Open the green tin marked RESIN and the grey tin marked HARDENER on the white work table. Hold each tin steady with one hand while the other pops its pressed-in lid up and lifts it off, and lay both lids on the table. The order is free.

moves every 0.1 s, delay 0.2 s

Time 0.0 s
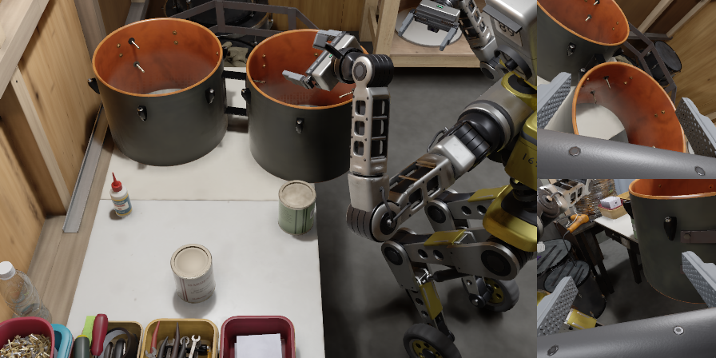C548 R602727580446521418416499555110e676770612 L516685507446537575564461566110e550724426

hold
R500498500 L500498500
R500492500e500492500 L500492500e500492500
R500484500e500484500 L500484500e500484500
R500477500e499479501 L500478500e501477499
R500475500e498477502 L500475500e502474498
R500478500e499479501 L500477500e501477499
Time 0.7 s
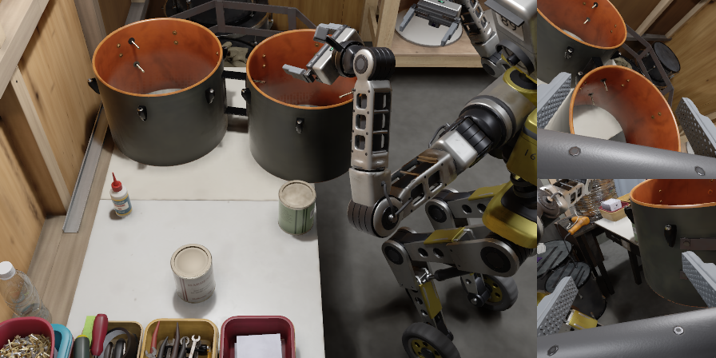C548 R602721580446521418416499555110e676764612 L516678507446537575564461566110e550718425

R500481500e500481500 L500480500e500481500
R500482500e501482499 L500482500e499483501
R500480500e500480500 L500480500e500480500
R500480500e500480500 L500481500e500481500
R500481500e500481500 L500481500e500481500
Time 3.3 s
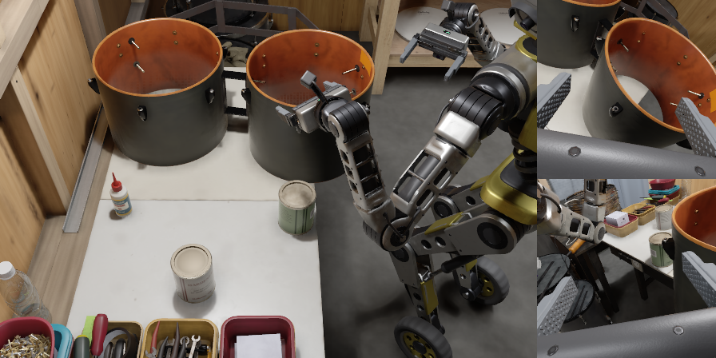C548 R592720528441520422420499560110e669762591 L516711489470547583590483541110e567748433

R487521457500502500500 L499549487494510504500e525512495
R483525461499502500500 L498549488494510504500e520510499
R478529467499502500500 L498549488494510504500e521503492
R473532472500502500500 L498548487495510504500e518500491
R470535476 L498544488495509503500
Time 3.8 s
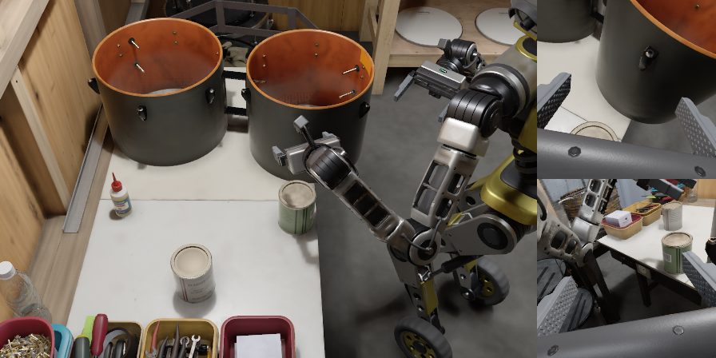C548 R585730507439518423422500562110e666769574 L515735482482552583596493526110e581753429

R468537478500502500500 L498537491496508503500
R467537479 L499527493497506502500
R468537478500502500500e485497488 L500518495498503501500
R468537478500502500500e480494496 L500509498498501501500
R468537479500502499500e473489502
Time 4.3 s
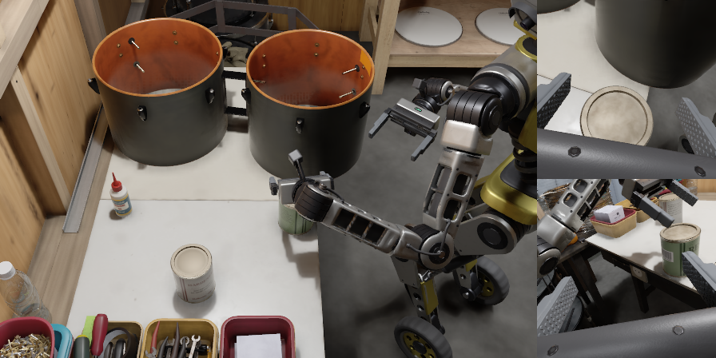C548 R569748493436517425424500565110e660769565 L515755477491557581599499512110e585754429

R467537480500503499500e468484504
R468537480e467483498
R471534481500502500500e469483492
R474530484e472483489
R480522490
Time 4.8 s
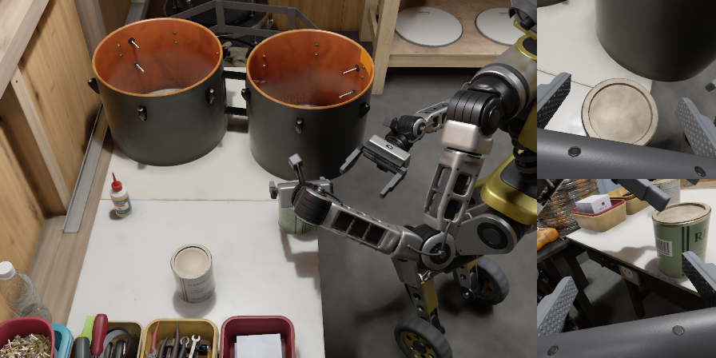C548 R552767480434517427426500567110e644761563 L515756477491558581599500511110e585754428

R486515495501502500500e484488494
R492509500e493495495
R497504500
hold
R499501501
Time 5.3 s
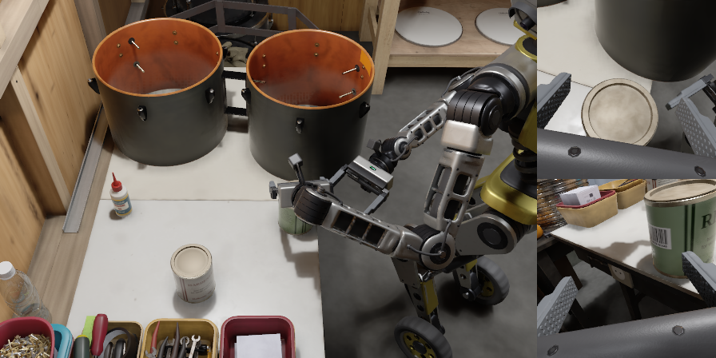C548 R544776476432517428427500569110e637756561 L515756476491558581599500511110e585754428

hold
hold
L500503498500498500500
L501507496500497500500
L501515498499497500500
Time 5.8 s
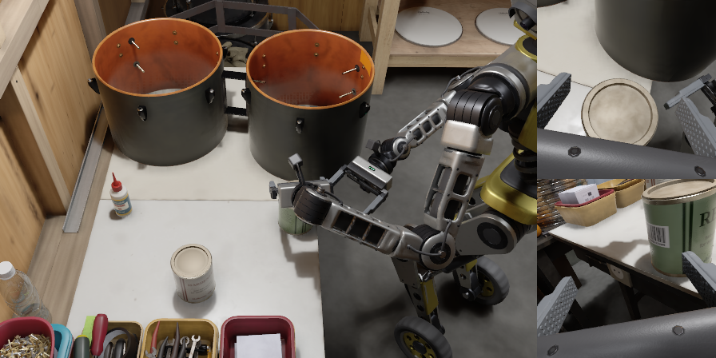C548 R544776476432517429427500569110e636756561 L515756476490558580599500513110e586754429

L500521501499497500500
L500525504
L499526505500500500493
L499521505
L499514503
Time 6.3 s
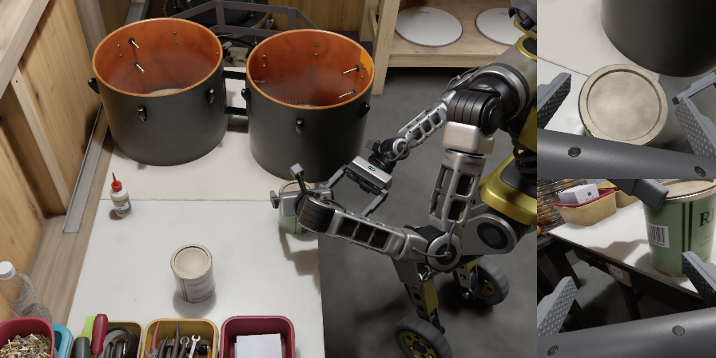C548 R544776476432517429427500569110e636756561 L515766477487559580599500516109e590758431

L500506501
hold
L500500500
L500500500500500500460
L500500500500500500460
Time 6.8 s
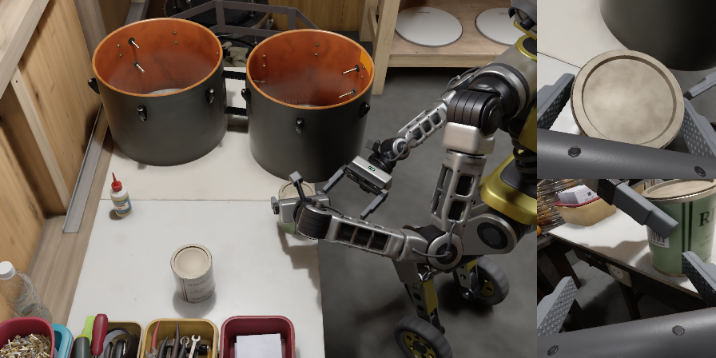C548 R544776476432517429427500569110e636756561 L515771478487559580599500516103e591758432

L500500500500500500460
L500500500500500500490
L500499500500500500490
L500496500500500500490
L501491499
L508487497500503500500
L517487494500506500500
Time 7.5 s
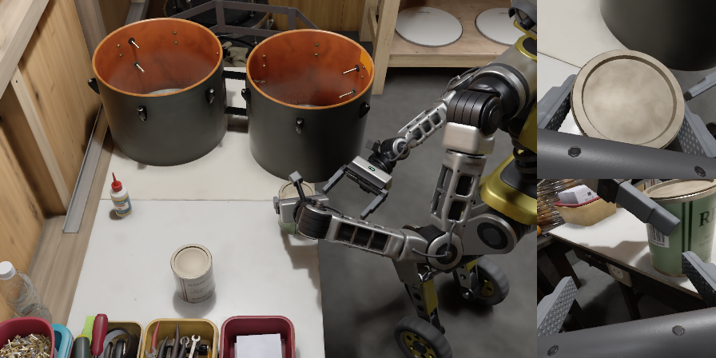C548 R544776476432517429427500569110e636756561 L515770478487559580599500516091e591758431

L528491491500510500500e511499495
L537496489501513500500e518495489
L541500493501514500500e523486480
L541501499500514500500e522482478
L535501508500513500500e516489487
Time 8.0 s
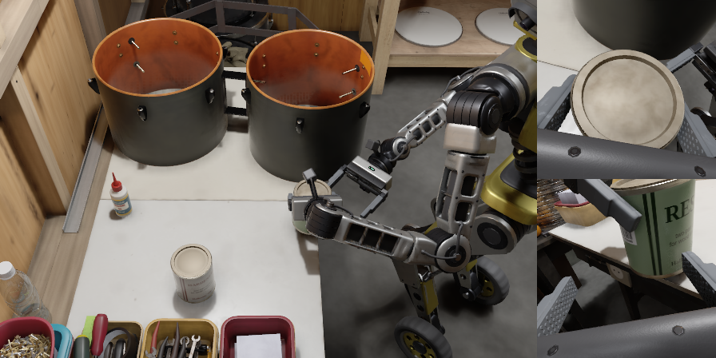C548 R544776476432517429427500569110e636756561 L531767474503559581600500497091e599754425

L529500514500511500500e510497496
L523500518500509500500
L520499518500507500500
L514499514500505500500
L509499508500503500500
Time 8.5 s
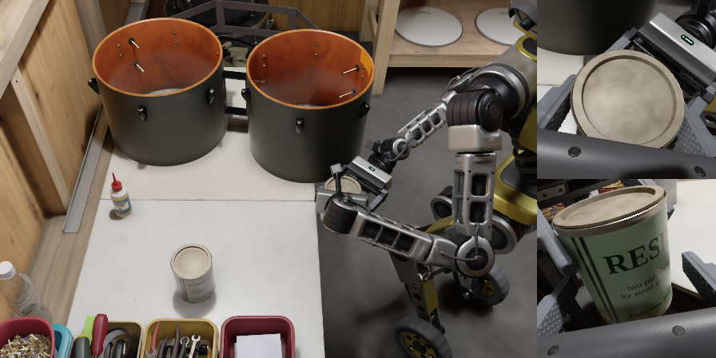C548 R544776476432517429427500569110e636756561 L546767481518559578597500478091e605752422

L504499504
hold
hold
hold
R500500500500500500460
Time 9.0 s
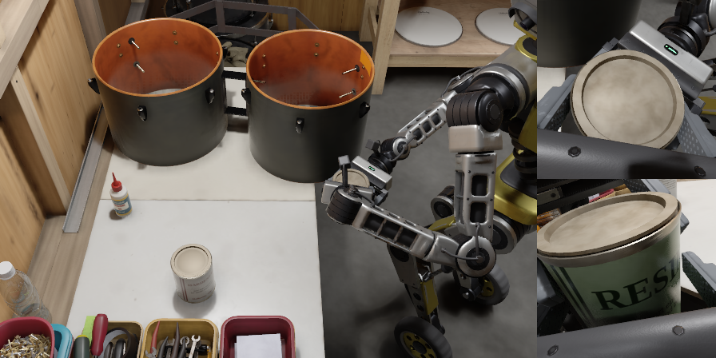C548 R544776476432517429427500569110e637756561 L548767483520559578597500475091e605752422

R500500500500500500460
R500500500500500500460
R500500500500500500490
R500500500500500500490 L500500500500501500518
R500500500500500500490
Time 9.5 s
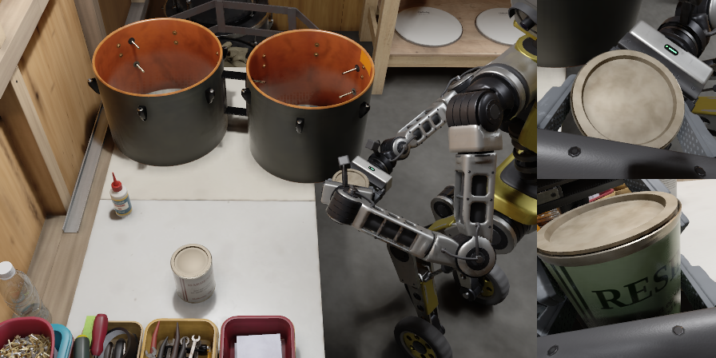C548 R544776476432517429427500569090e636756561 L548767483520559578597500475091e605752422

hold
hold
L501500500499501500500
R500498500 L501500500495502502500
L500499499491505504500
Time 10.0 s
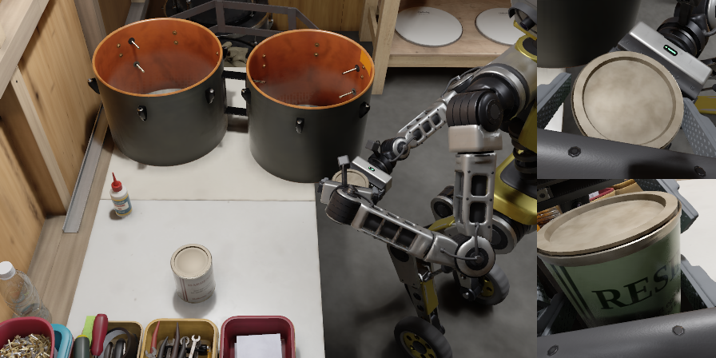C548 R544776476432517429427500569090e636756561 L548767483521560577597500474109e604752422

L500497499489507506500
L500497499487507507500
L501497498486507507500e483484489
L500497498486508507500e481477485
L500497499487508507500e480476487
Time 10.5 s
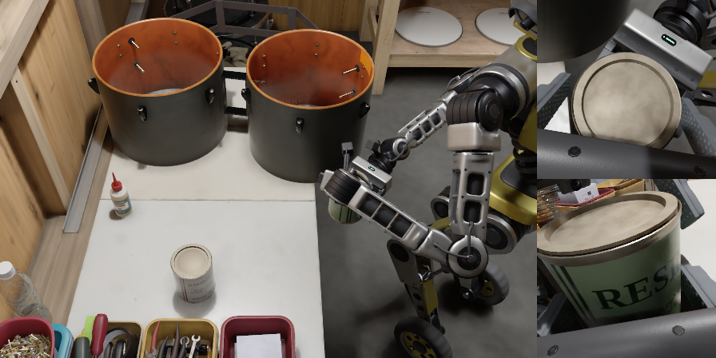C548 R544776476432517429427500569090e637756561 L549766483521577560593503462109e597746417

L500496499487508507500
L500496498487508506500
L499496498486508506500
L499496498486507507500
L499495498487507507500
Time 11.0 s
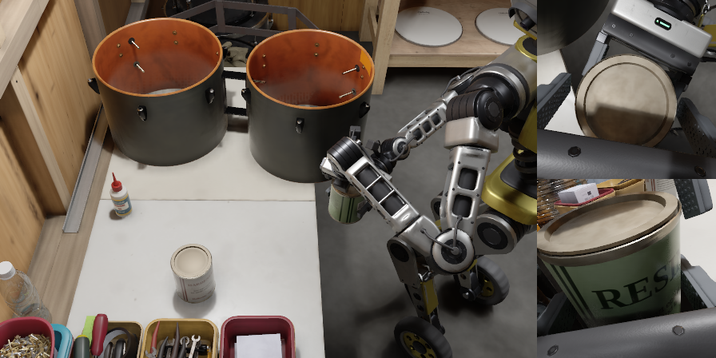C548 R544776476432517429427500569090e636756561 L548764482517593532584503446109e585735413

L499495498487508507500
L499495497486508507500
L499495497486508506500
L499495498488507506500
L499496499491506505500
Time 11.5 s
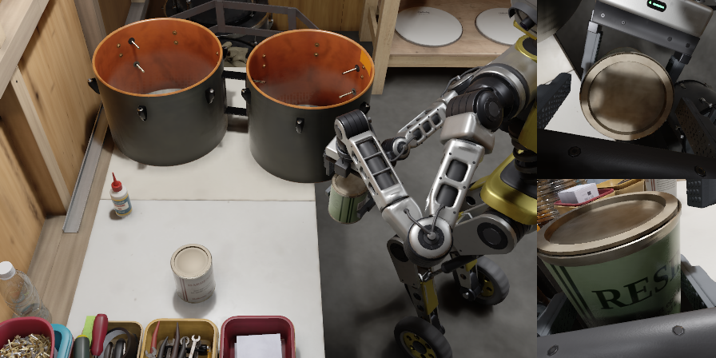C548 R544776476432517429427500569090e636756561 L548761480507600505575498434109e573725414

L500497499494504503500
hold
L500500500499500500500
hold
hold
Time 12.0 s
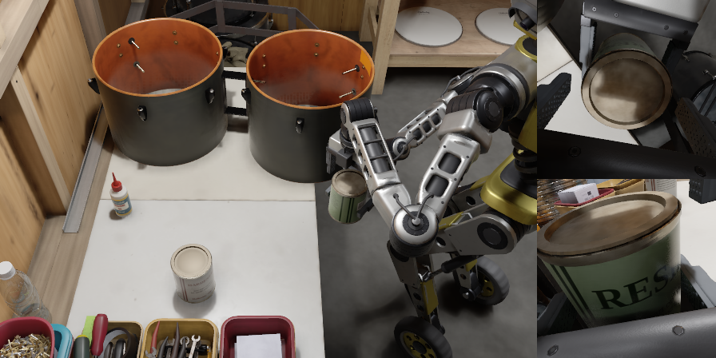C548 R544776476432517429427500569090e636756561 L547760480503600496573495431109e567721415

L500500501500500500490
L500499501499500500480
hold
hold
hold
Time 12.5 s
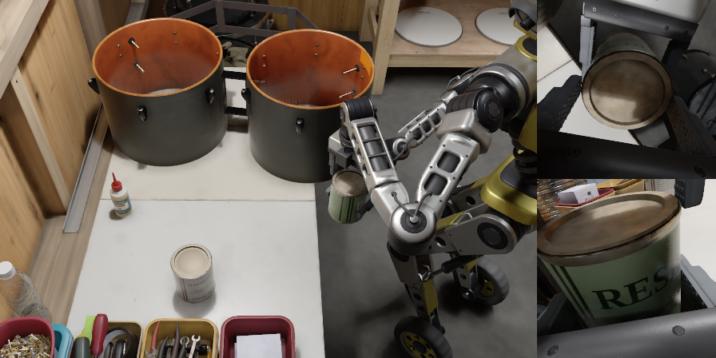C548 R544776476432517429427500569090e636756561 L547760480504600496573494431089e566720415

L500500500
L500501500
L501502500
L501502500501500501500
L500500501501500502480
L499500501
L498500502
L497500502
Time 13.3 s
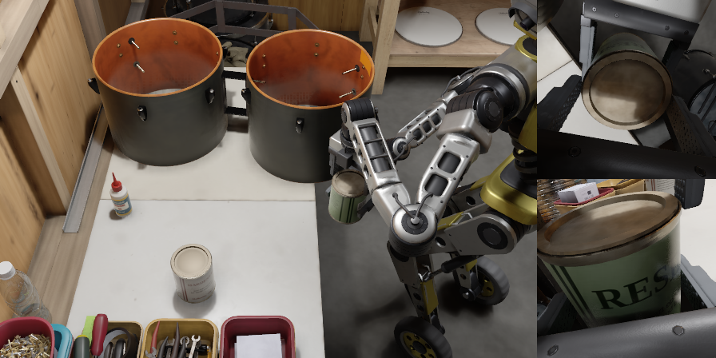C548 R544776476432517429427499569090e637756561 L547760480502600496572496431088e567720415

L497499503
L497497503
L497495503
L497494503
L497494503
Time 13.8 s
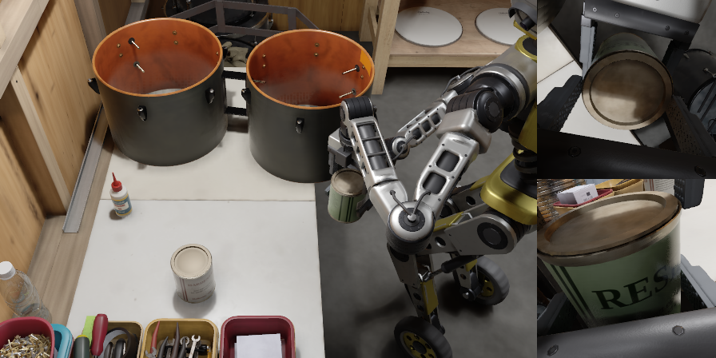C548 R544776477432517429428501569090e636756561 L547760481503600495572495431088e565719416

L496494503
L496494503
L496494503501499501500
hold
L497495502
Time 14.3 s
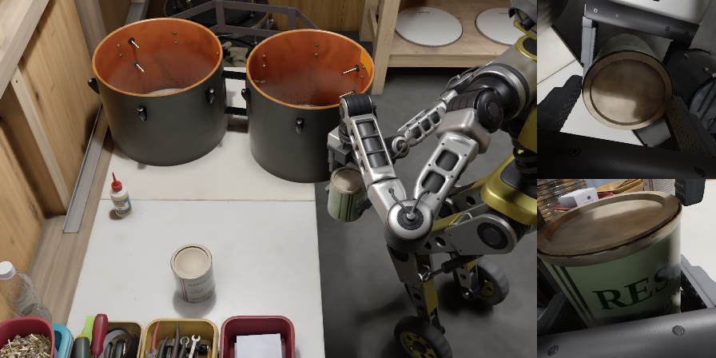C548 R543775477432516429428502569090e636756561 L547758481503600496572495431088e564719416

L497495502
L498496501
L500497500500500500500
L501494500
L502490499
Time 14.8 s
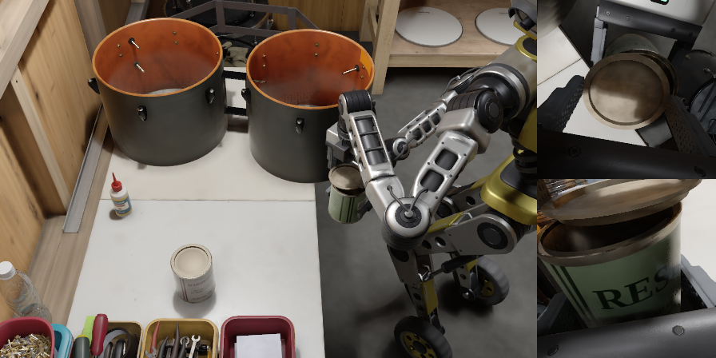C548 R544776476432517429427500569090e636756561 L545756482502600496573496432085e563718417

L502487498
L502487498501500501500
L502492499
hold
hold
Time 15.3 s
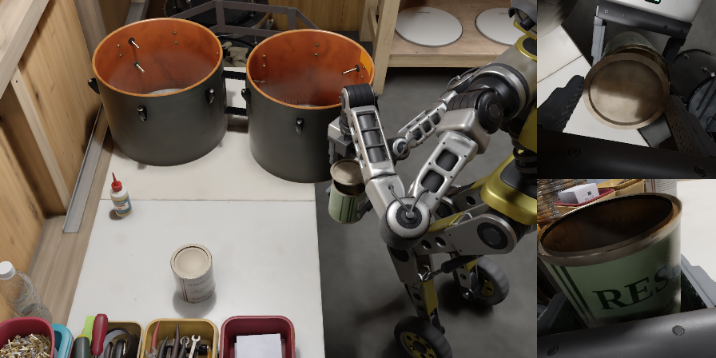C548 R544776476432517429427500569090e636756561 L546750482501600497573497431085e563719417

hold
L492501496500499500500
L483502491500498500500
L472503486500496500500e505500496
L462504481500494500500
